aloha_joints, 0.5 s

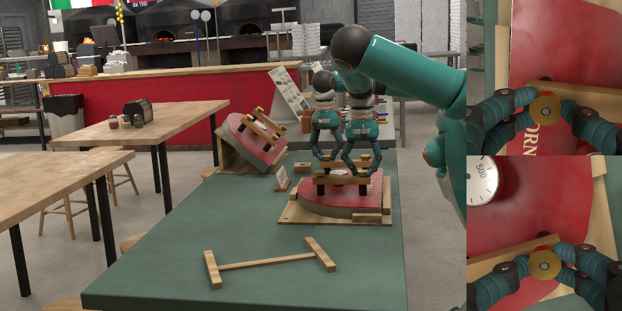R joints 92 71 -56 111 -86 97 -104, 469 -220 107, 0 0 -100, 97 -26 0, 18, tips 0 -19 145, 12 15 146, -12 15 146. L joints 139 37 -100 114 -67 64 100, 350 -33 107, 0 0 -100, 100 5 0, 19, tips 0 22 145, 12 -15 147, -12 -14 146. Torso joints 420. Base. Camera 286 1494 522, 27 -94 -22, -96 -26 -8
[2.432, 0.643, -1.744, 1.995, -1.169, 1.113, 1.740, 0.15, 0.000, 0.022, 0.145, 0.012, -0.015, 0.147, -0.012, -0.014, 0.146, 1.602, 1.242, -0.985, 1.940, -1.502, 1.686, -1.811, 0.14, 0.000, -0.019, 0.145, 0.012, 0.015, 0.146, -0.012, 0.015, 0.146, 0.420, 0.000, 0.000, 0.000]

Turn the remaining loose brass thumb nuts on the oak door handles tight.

[2.309, 0.655, -1.617, 1.994, -1.258, 1.227, 0.691, 0.03, 0.000, -0.005, 0.132, 0.012, 0.009, 0.135, -0.012, 0.007, 0.136, 1.617, 1.248, -1.013, 1.936, -1.498, 1.669, -0.826, 0.02, 0.000, 0.012, 0.128, 0.012, -0.009, 0.135, -0.012, -0.007, 0.135, 0.422, 0.000, 0.000, 0.000]
